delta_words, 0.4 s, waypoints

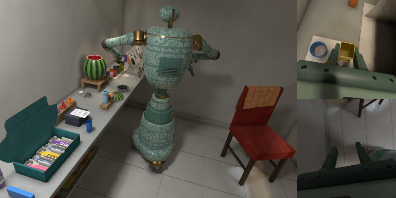R 546 784 1957, 51 86 -7, -15 1 -99, 48. L -222 801 2119, 18 72 67, 96 1 -27, 34. Base. Camera 888, 5 50 87, 100 -10 0

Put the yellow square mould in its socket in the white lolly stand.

R right 0 L right 1 down 6 tipaway 0 close 34 B500500500
